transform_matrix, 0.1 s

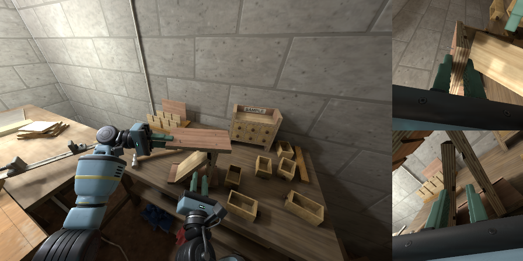R 482 -40 935, 99 -15 0, -13 -88 -45, 26. L 560 57 1041, -15 -99 -3, 1 3 -100, 18. Base. Head -4 35. Camera 201 -6 1331, 82 -6 -57, -7 -100 0
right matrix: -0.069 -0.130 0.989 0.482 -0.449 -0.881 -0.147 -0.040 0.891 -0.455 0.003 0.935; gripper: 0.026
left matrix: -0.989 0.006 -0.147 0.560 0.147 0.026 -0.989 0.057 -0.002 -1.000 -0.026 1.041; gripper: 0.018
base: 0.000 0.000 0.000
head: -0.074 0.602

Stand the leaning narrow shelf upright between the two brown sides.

right matrix: -0.083 -0.122 0.989 0.483 -0.524 -0.839 -0.147 -0.030 0.848 -0.531 0.005 0.932
left matrix: -0.989 0.005 -0.146 0.560 0.146 0.025 -0.989 0.057 -0.001 -1.000 -0.026 1.041; gripper: 0.000
head: -0.071 0.602
